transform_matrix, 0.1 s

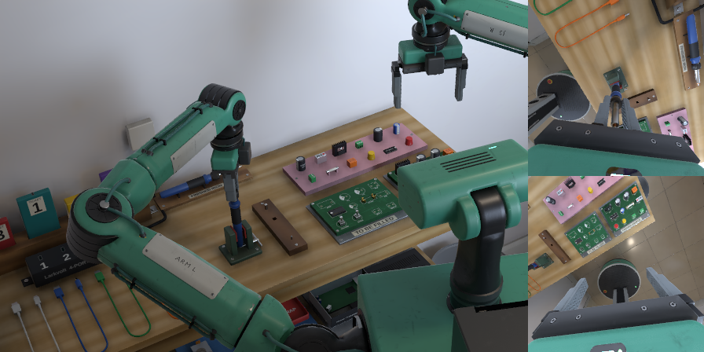R 575 -62 334, 0 0 -100, 0 -100 0, 110. L 572 339 169, 0 0 -100, 97 -23 0, 22. Base. Camera -838 337 1283, 79 -4 -61, -11 -99 -8
right matrix: 1.000 -0.001 -0.001 0.575 -0.001 -1.000 -0.001 -0.062 -0.001 0.001 -1.000 0.334; gripper: 0.110
left matrix: 0.225 0.974 -0.002 0.572 0.974 -0.225 0.004 0.339 0.004 -0.003 -1.000 0.169; gripper: 0.022
base: 0.000 0.000 0.000

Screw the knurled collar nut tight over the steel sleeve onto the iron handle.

right matrix: 1.000 -0.001 0.000 0.575 -0.001 -1.000 0.000 -0.062 0.000 0.000 -1.000 0.334
left matrix: 0.671 0.741 -0.001 0.571 0.741 -0.671 0.008 0.338 0.005 -0.006 -1.000 0.169; gripper: 0.018
